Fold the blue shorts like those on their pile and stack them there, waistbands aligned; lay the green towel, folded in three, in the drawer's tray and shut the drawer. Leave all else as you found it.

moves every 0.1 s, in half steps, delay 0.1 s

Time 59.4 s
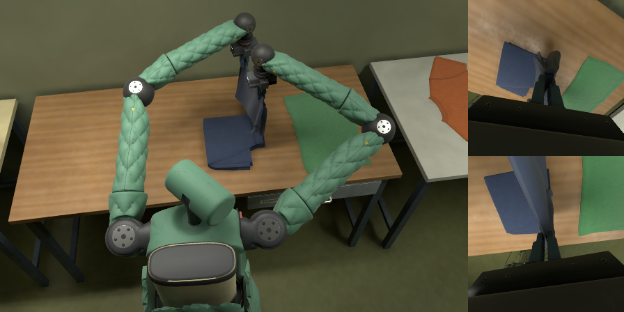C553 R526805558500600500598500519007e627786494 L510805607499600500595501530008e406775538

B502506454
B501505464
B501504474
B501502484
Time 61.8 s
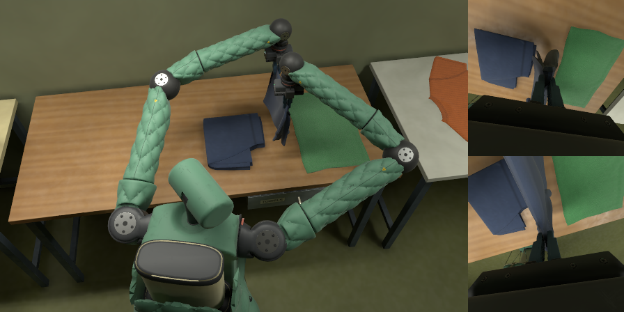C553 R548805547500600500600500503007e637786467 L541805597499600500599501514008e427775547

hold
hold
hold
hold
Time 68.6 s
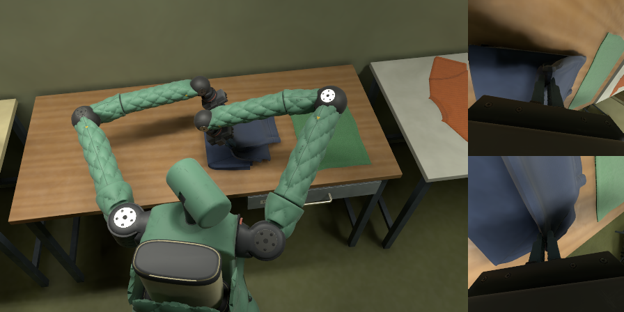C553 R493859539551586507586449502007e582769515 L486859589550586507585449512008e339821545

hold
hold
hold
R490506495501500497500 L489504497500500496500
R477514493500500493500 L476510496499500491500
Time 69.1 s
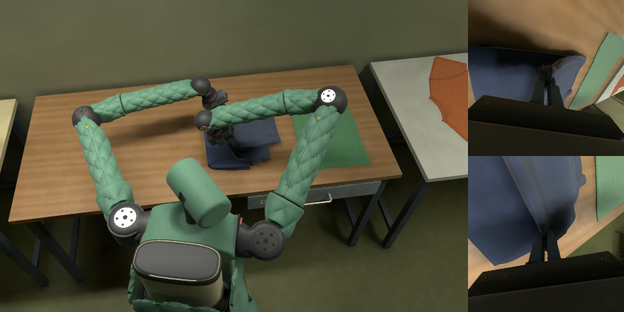C553 R493859538551586507586449502007e582769515 L486859589550586507585449512008e339821545

R465518493501500490500 L466514495501500490500
R465514493501502490500e434484523 L465512493504500491500
R469512491502500492500e426464513 L468512494502500492500
R470510493502500492500e430472513 L470510493501500490500
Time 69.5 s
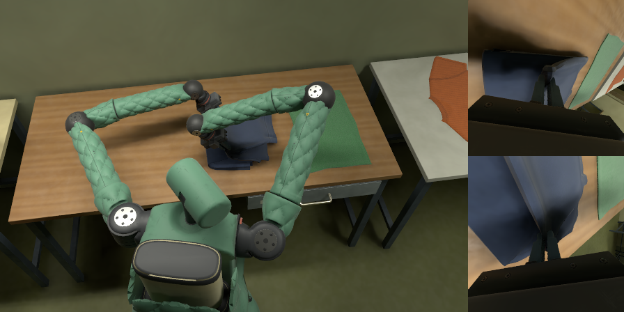C553 R487863538556582507582443501007e572767520 L479863588556582508582443512008e332825541

R470510493502500492500 L472508494502500492500
R472512494500500493500 L472512494502500492500e471522480
R472510494501500494500 L473510495500500493500
R474508493501500494500 L472508494500500493500
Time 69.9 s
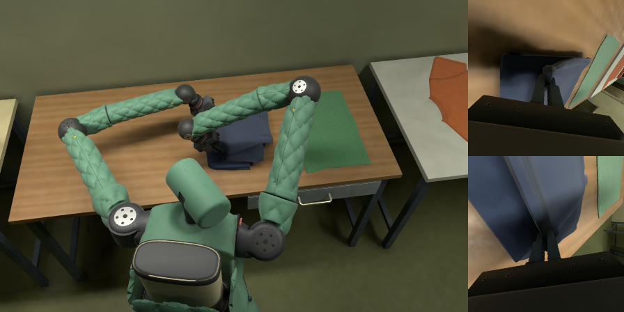C553 R481865537561579509579439501007e559763522 L474865587561579508578439511008e324829536

R474508493500500493500 L474508493501500494500
R475506494500500493500 L475506494503500493500
R475506494501500494500 L476506496503500493500
R480506494501500494500 L480504494501500494500
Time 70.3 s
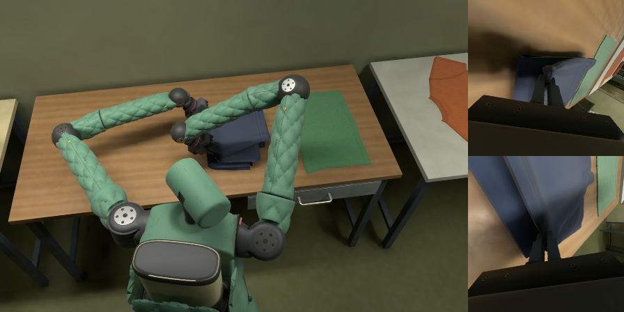C553 R475868536565576509576435500007e550764525 L468867586565576509575434510008e318832531

L488502496
R498498497
L502496499500500500500
hold
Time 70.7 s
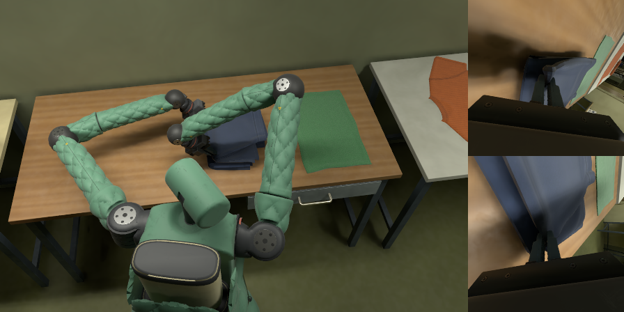C553 R473868535566574509574433500007e546764527 L465868586566574509574433510008e315834529

hold
hold
hold
R495500496 L496498498
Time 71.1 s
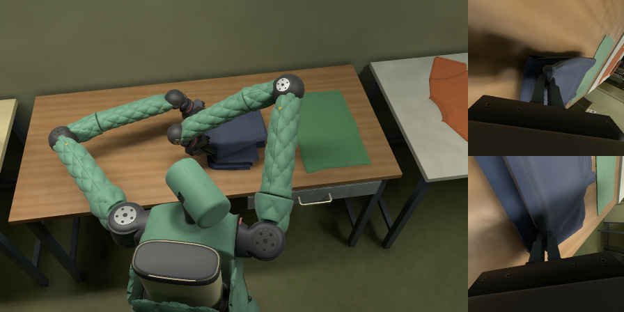C553 R473868535566574509575433500007e545764527 L465868586566574509574433511008e315834529

R490502495 L491500496
R484502493 L485502495
R482502495 L482502495
R485502495 L483502496
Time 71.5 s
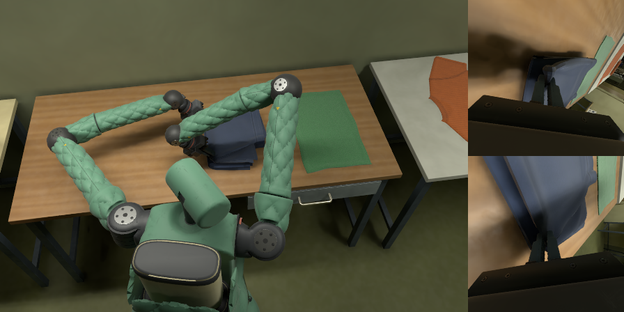C553 R470869535566574510574433500007e543765527 L463869586566574509574433511008e313834527

R490500495 L488500496
R495500496
hold
R501498497 L501498497500500500500
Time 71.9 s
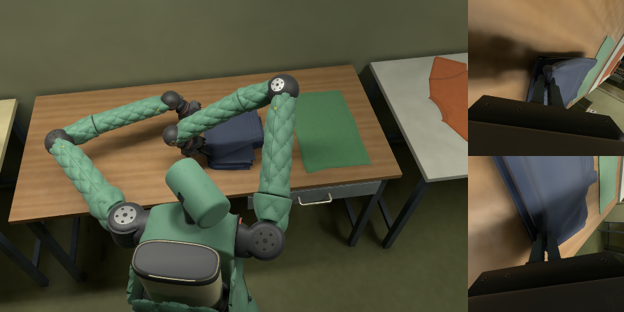C553 R468870535566574509574433500007e541766528 L461869585566574509573433510008e311835526

Re494504501
hold
hold
R501498497501502502513 L502498499500500500512
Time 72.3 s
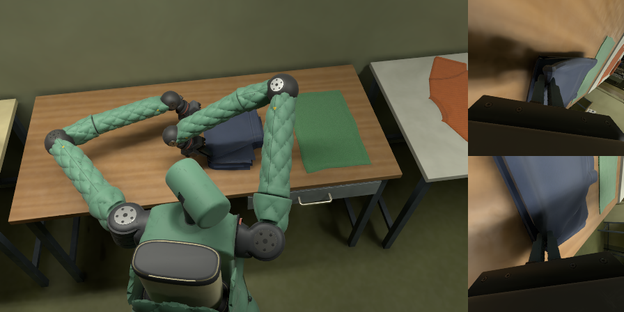C553 R468870535567574509574433500007e540765528 L461869585567574509573433511008e311835525

hold
R501498497500500500500
hold
R502498499500500500512 L501496497500500500512
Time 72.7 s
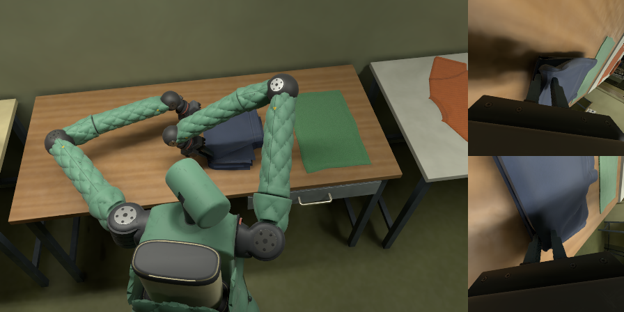C553 R468870535566574509574433500020e540765528 L461870585567574509573433511020e311835525

R502496499e493496500
R501496497e485486495 L501494497
R498494497e486490497 L498494497
R495496496e490502504 L495494496
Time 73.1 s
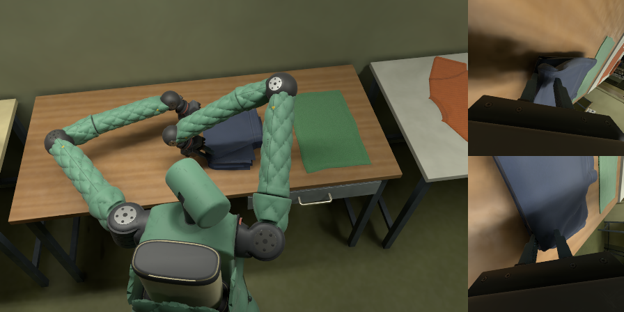C553 R468869534566574509575433500032e539763527 L460869585567574509573433511032e311835525

R489494497 L488494496
R481490496500500500503 L481490496500500500503
R470486493 L471486495e479496482
R464482492 L467480492
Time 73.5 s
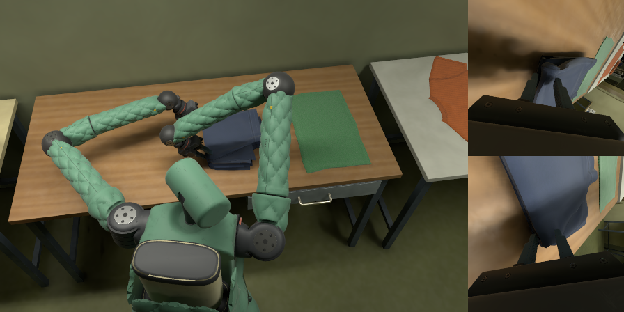C553 R464868534567574509574433500035e536762527 L457868585567574509573433511035e309835523

R462474493e465494501 L461472491
R462464493e452466488 L460464492
R464456492e448448474 L465456493
R470454493e464460476 L472454494
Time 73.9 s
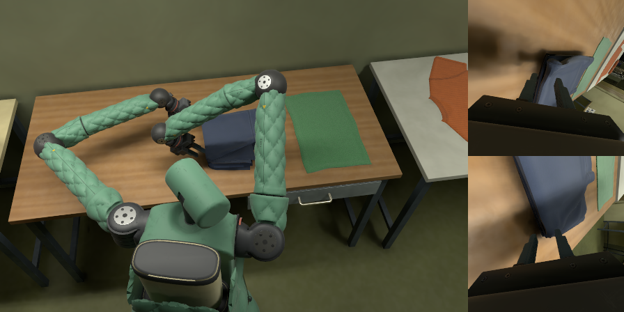C553 R456863533567574509574433500035e529758525 L449863583567574509573432511035e303832518

R483466496 L485466495
hold
L503498501
hold
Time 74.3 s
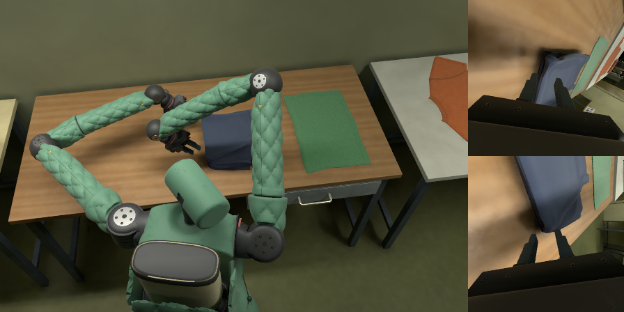C553 R453858532566574509574433500035e525751521 L446858583567574509573433511035e301830516

hold
hold
R502496496 L502494496
L504494495
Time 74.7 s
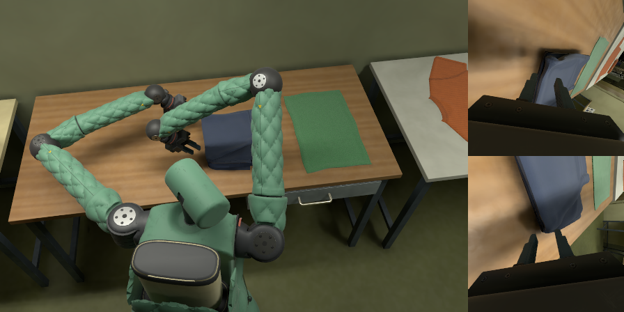C553 R453858532566574509574433500035e525751521 L446858583567574509573433511035e301830515

R502496496
hold
hold
hold
R509476499498502508500 L499482494500502507500
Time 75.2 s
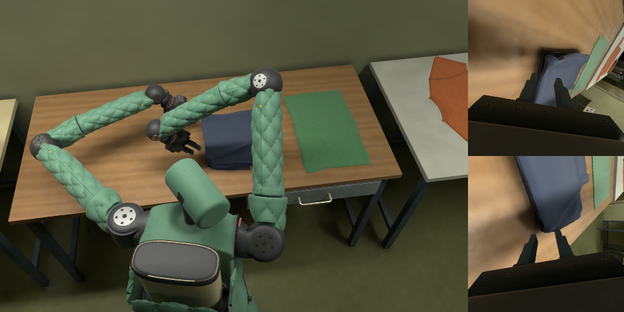C553 R453858532566574509574433500035e525751521 L446857583567574509573433511035e301830516

R517454501496504517500 L495466489501504513500
R527438502495504522500e581492487 L496452486499506517500
R532438501493504523507e585494485 L497450483500506519507
R532440506492504524500e589502484 L497448483498508520500
